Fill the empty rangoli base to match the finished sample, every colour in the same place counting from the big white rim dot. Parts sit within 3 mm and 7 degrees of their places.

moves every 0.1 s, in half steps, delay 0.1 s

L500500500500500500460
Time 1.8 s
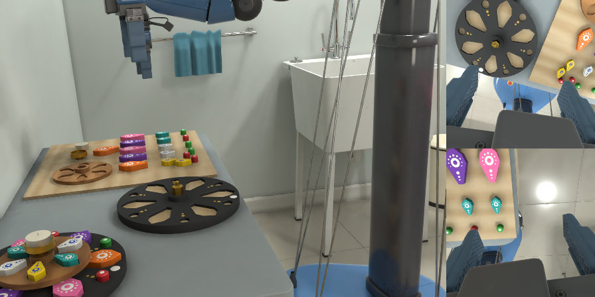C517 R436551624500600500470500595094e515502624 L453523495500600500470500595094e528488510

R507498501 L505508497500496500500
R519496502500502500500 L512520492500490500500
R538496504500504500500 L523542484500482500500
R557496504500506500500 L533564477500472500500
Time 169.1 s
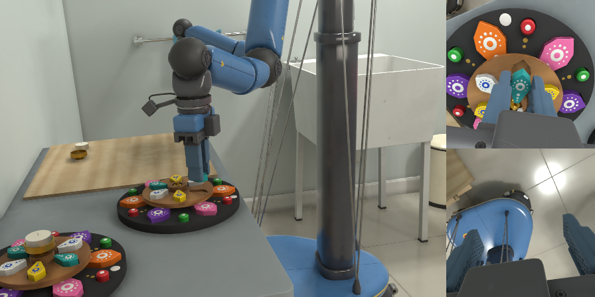C517 R461581709500600500514500599094e534546685 L481581479501600500464500407023e519539547

L499528498
L500522500
L500518500
L500514500
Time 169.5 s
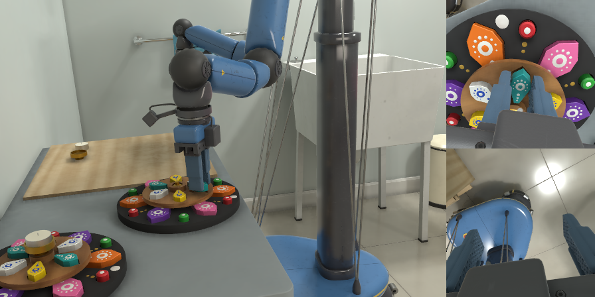C517 R461581709500600500514500599094e534546685 L481587478501600500464501407023e519539548

L500508500
hold
hold
L499502498500498500500
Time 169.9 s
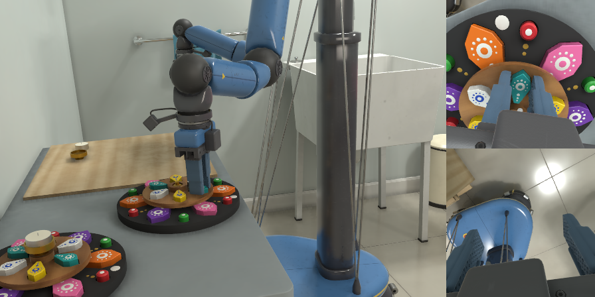C517 R461581709500600500514500599094e534546685 L481588479500600500464500407023e519539548

hold
hold
L500502500500500500517
hold
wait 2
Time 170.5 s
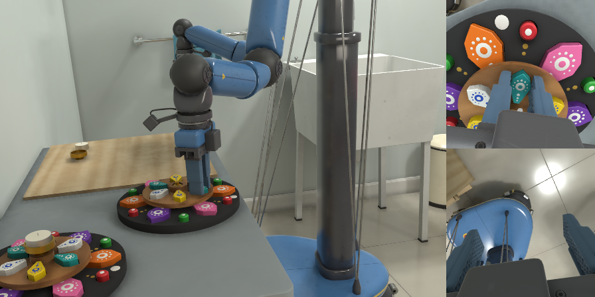C517 R461581709500600500514500599094e534546685 L481588479500600500465500406023e519539548

hold
hold
L500496500
L500482500
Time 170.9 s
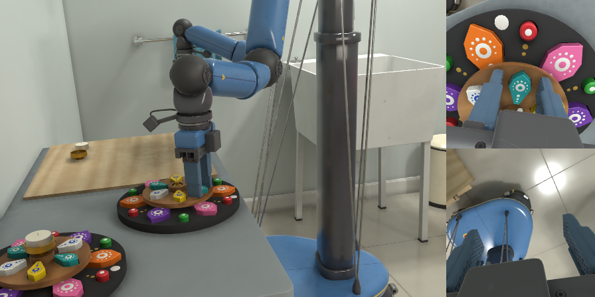C517 R461581709500600500514500599094e534546685 L481589478500600500465500406040e519539548

L498468501500502500500
L489470510500506500500
L478482524500512500500
L461492543500524500500
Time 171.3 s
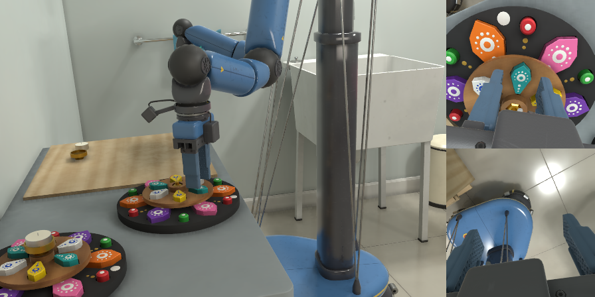C517 R461581709500600500514500599094e534546685 L479583480500600500462500408040e518539549

L444498558500534500500
L430498571500542500500
L422500582500546500500
L417500586501548502500
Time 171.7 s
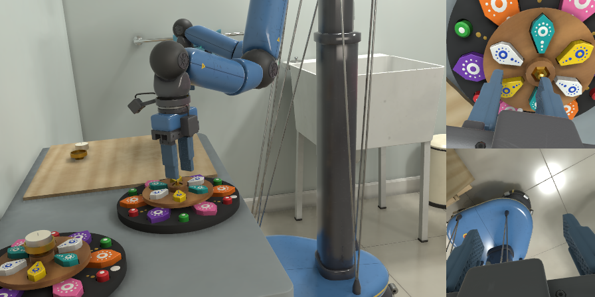C517 R461581709500600500514500599094e534546685 L466583494500600500438500421040e515540555

L417500586503548501500
L418500584502548499500
L418500584500548500500
L417500586501548502500
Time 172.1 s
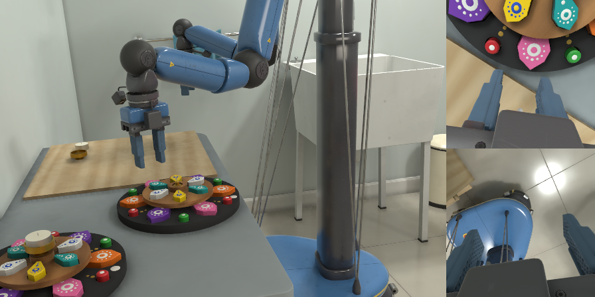C517 R461581709500600500514500599094e534546685 L448583513501600500414501449040e510540560

L417498586501548502500
L416498585501548502500
L416500585501548502500
L419500586502548499500
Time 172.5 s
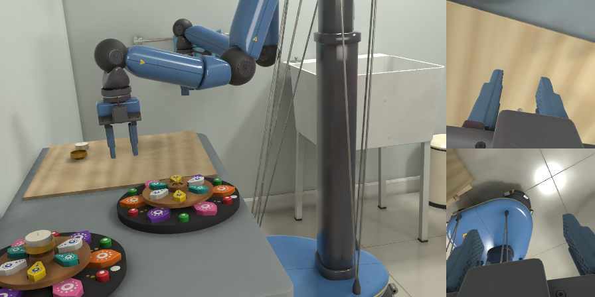C517 R461581709500600500514500599094e534546685 L430583532500600499401500483040e501538564

L418498584502548499500
L416498585501548502500
L418500584501548502500
L423502579501546502500
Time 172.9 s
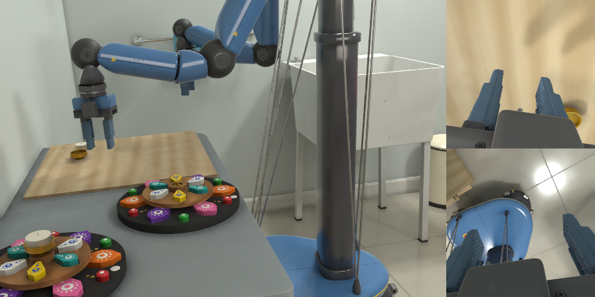C517 R461581709500600500514500599094e534546685 L412583550501600500402501520040e487531568

L431506573501542502500
L444516558501534502500
L455524546501526502500
L472522529501516502500
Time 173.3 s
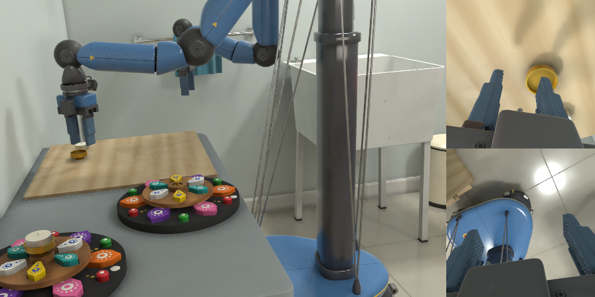C517 R461581709500600500514500599094e534546685 L398586565500600500412501548040e476524573

L484516517500510500500
L492508506
L498502501
hold
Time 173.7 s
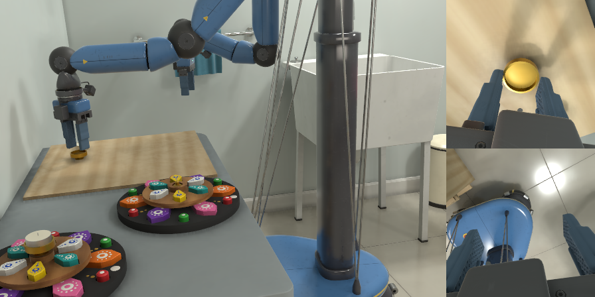C517 R461581709500600500514500599094e534546685 L394589569501600500416501554040e473521574

hold
hold
L500500500501500502516
hold
hold
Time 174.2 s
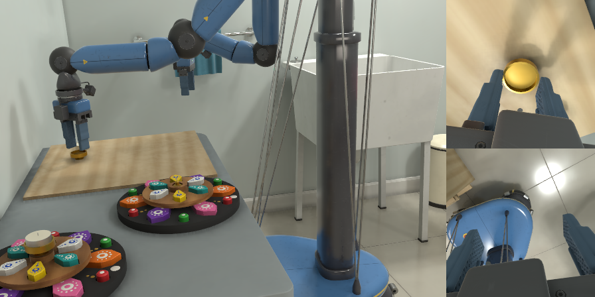C517 R461581709500600500514500599094e534546685 L394589569500600500416500554040e474522574

hold
hold
hold
L500502500
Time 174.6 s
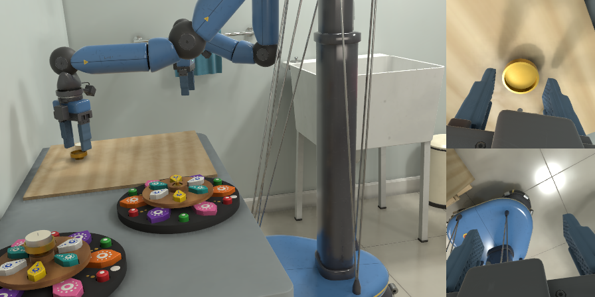C517 R461581709500600500514500599094e534546685 L394589569500600500416500554056e474522574

L500512500
L499522498
L499524498
L499518498
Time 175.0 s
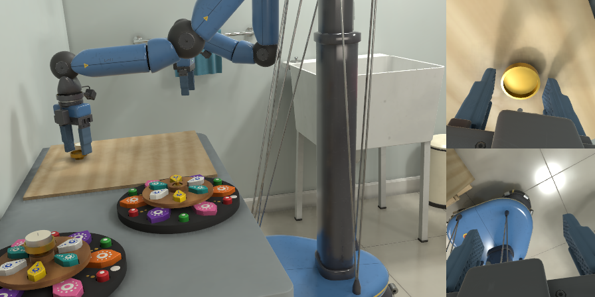C517 R461581709500600500514500599094e534546685 L394593568500600500416500554056e473521574

L500508500
hold
hold
hold
hold
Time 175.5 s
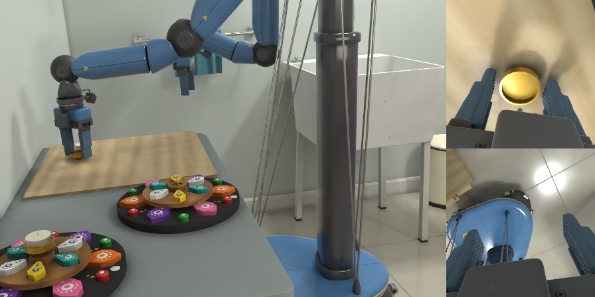C517 R461581709500600500514500599094e534546685 L394594568500600500416500554056e473521574

L500500500500500500479
hold
hold
hold
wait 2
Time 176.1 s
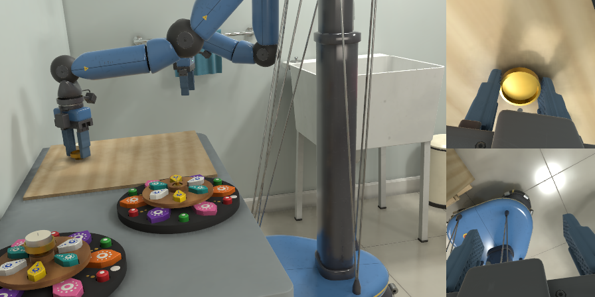C517 R461581709500600500514500599094e534546685 L394594568500600500416500554044e473521574

L500488500
L500470500
L506454495
L516448483
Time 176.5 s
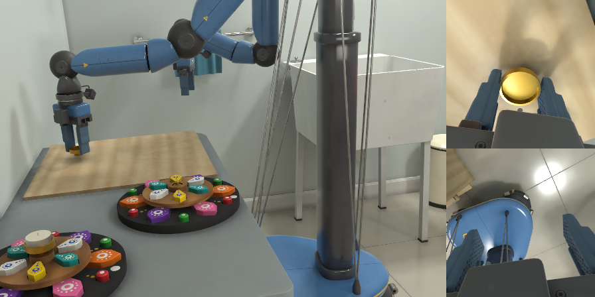C517 R461581709500600500514500599094e534546685 L394588568499600500416500554044e474522573

L532454465
L547466446501502497500
L564482429
L573494416
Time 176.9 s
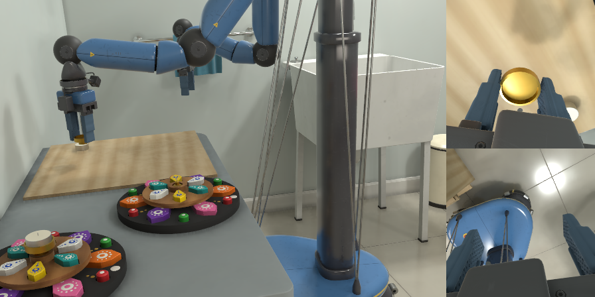C517 R461581709500600500514500599094e534546685 L404581557500600500416500554044e483529569

L578500409500502500500
L580500408
L581500410499502498500
L581500410
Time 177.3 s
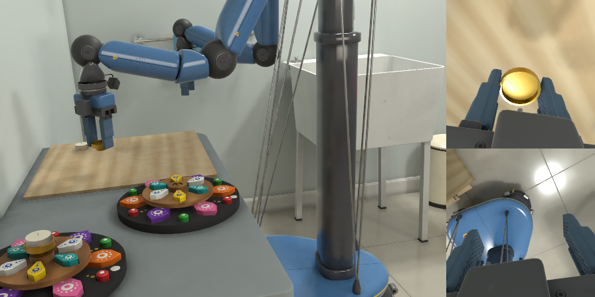C517 R461581709500600500514500599094e534546685 L422581537500600501417499555044e496535563

L580500408497502499500
L580500408498504501500
L580500408
L581500410499502498500
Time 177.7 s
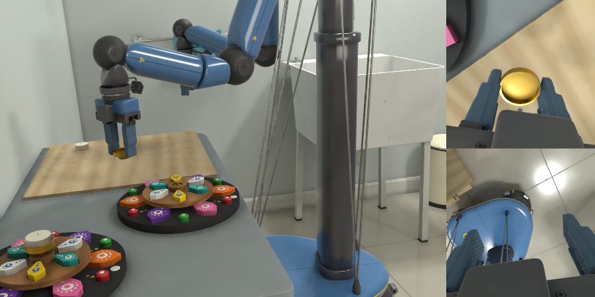C517 R461581709500600500514500599094e534546685 L439581517499600500418499557044e506539559

L579500411499502498500
L578500409499502498500
L577498412499502498500
L574498418
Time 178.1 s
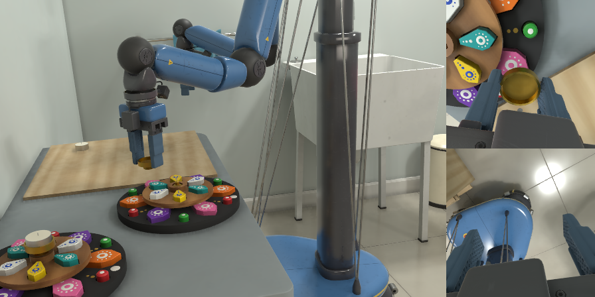C517 R461581709500600500514500599094e534546685 L457581497500600500419500559044e511539553

L562500430500502500500
L548500443
L536498458
L523498474
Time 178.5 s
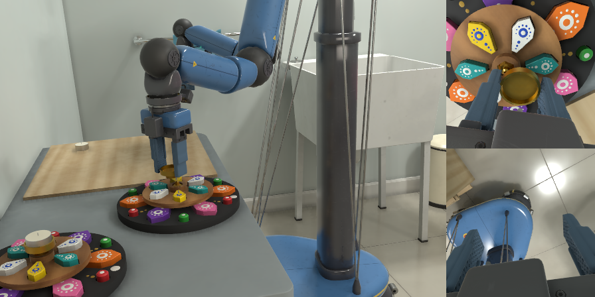C517 R461581709500600500514500599094e534546685 L468581485500600501419499559044e514538548

L512498488
hold
hold
hold
L499506498
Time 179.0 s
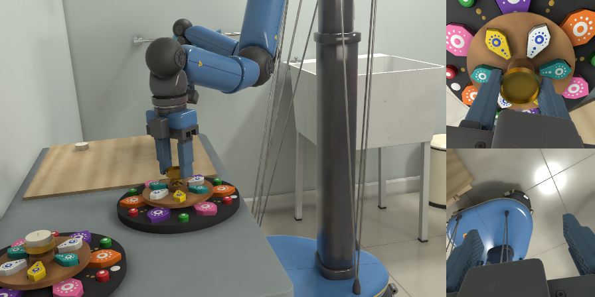C517 R461581709500600500514500599094e534546685 L469581483500600500419500559044e514538547

L497512499
L498512501
L500512500
hold
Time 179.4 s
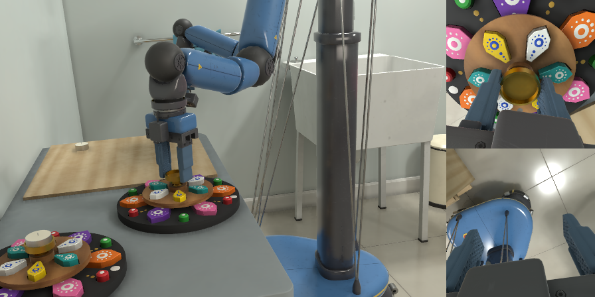C517 R461581709500600500514500599094e534546685 L469583483500600500419500559044e514538547

L500502500
hold
hold
L500500500500500500510
L500500500500500500509
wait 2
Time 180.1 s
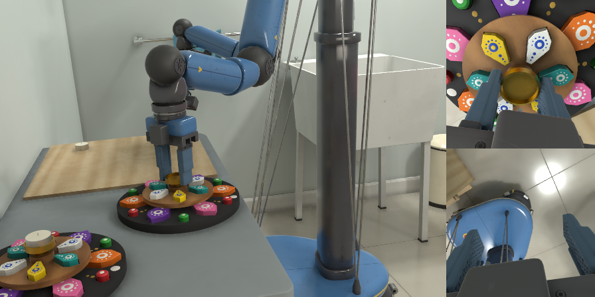C517 R461581709500600500514500599094e534546685 L469584483500600500419500559044e514538547

hold
hold
L503496501
L503482501
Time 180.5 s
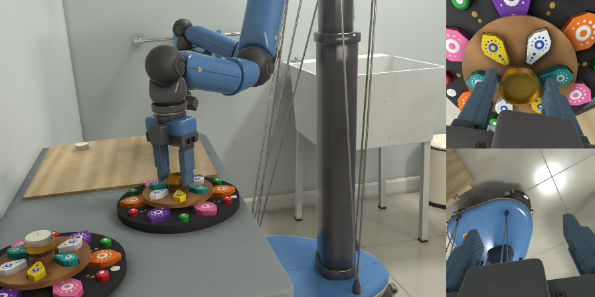C517 R461581709500600500514500599094e534546685 L469584483500600500419500559053e514538547

L499468503
L488476512
L478492528500502500500
L464500550
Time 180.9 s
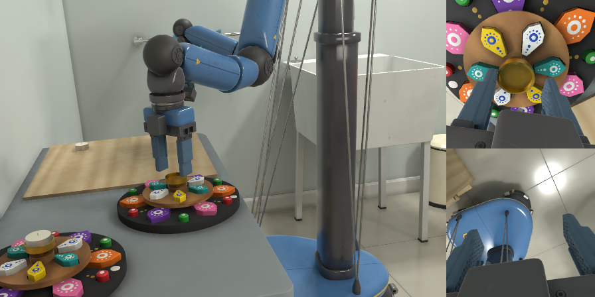C517 R461581709500600500514500599094e534546685 L467579486500600500420500560053e513538548

L450500571500502500500
L435498587500502500500
L430500598500502500500
L427500602500504500500
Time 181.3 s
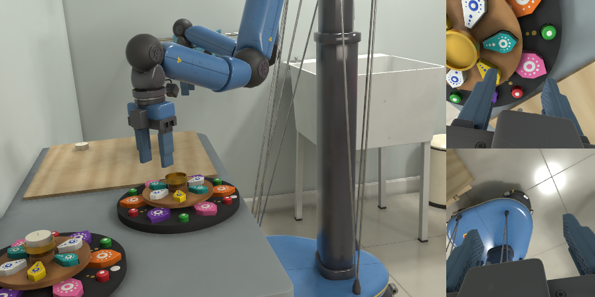C517 R461581709500600500514500599094e534546685 L454580504500600500421500561053e511540556

L425500603
L425500603
L425500603501502502500
L425500603501504502500
